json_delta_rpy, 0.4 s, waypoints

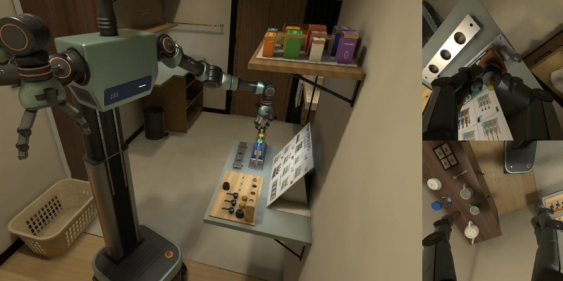R 331 -394 551, 0 0 -100, 0 100 0, 126, tips 0 -75 146, 12 74 147, -12 74 147. L 407 695 153, 0 0 -100, 41 91 0, 30, tips 0 24 145, 12 -24 146, -12 -23 146. Base. Camera 940 -649 882, -48 72 -51, 82 57 3

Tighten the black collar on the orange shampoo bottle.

{"right": {"position": {"x": 0.2, "y": 0.2, "z": -0.1}}, "left": {"position": {"x": -0.7, "y": 0.8, "z": 4.3}, "rotation": {"roll": 0.1, "pitch": -0.2, "yaw": 47.8}, "grip": 0.26, "thumb": {"thumb_x": 0.0, "thumb_y": 2.0, "thumb_z": 0.0}, "index": {"index_x": 0.0, "index_y": -0.2, "index_z": 0.0}, "middle": {"middle_x": 0.0, "middle_y": -1.0, "middle_z": 0.0}}, "base": {"forward": 0.1, "left": 0.0, "turn_left": 0.0}}
